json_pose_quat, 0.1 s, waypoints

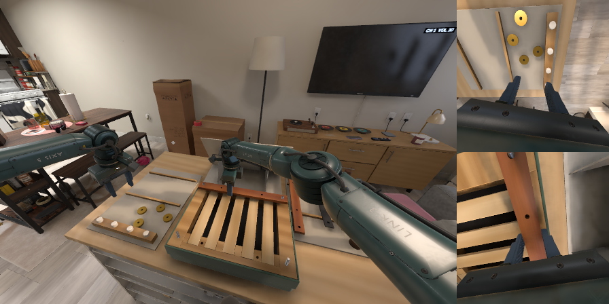R 596 -6 107, 0 0 -100, 98 -21 0, 35. L 516 384 191, 7 13 -99, -87 49 0, 50. Base. Camera 119 1 582, 86 1 -52, 1 -100 0
{"right": {"position": [0.596, -0.006, 0.107], "rotation": [0.001, -0.778, -0.628, 0.001], "gripper": 0.035}, "left": {"position": [0.516, 0.384, 0.191], "rotation": [0.064, -0.503, 0.861, 0.038], "gripper": 0.050}, "base": [0.000, 0.000, 0.000]}

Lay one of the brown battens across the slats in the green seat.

{"right": {"position": [0.596, -0.006, 0.097], "rotation": [0.006, -0.782, -0.624, 0.003], "gripper": 0.043}, "left": {"position": [0.515, 0.384, 0.191]}, "base": [0.000, 0.000, 0.001]}
